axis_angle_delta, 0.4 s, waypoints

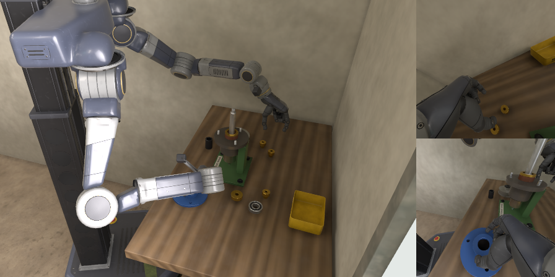R 300 -158 40, -45 26 -85, 50 87 0, 39, tips 14 10 124, 14 84 125, 7 45 63, -10 43 56, -22 42 51. L 644 43 126, -3 -14 -99, -96 26 -1, 37, tips 15 -11 124, 15 -83 125, 6 -43 74, -10 -40 66, -21 -39 59. Base. Camera 248 -970 821, 11 81 -58, 99 -12 2

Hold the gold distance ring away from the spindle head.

right position: 0.0 0.0 3.9; rotation: -0.48 0.70 0.53 0.1; gripper: 4.5; thumb: 0.1 -0.4 0.0; index: 0.1 0.3 0.0; middle: 0.0 -0.1 1.0; ring: 0.0 -0.3 1.0; little: 0.1 -0.3 0.9
left position: -10.3 -4.3 6.0; rotation: -0.43 0.24 -0.87 24.8; thumb: 0.0 0.0 0.0; index: 0.0 -0.1 -0.1; middle: 0.0 0.0 0.0; ring: 0.0 0.0 0.0; little: 0.0 0.0 0.0
base: 0.0 0.0 0.0
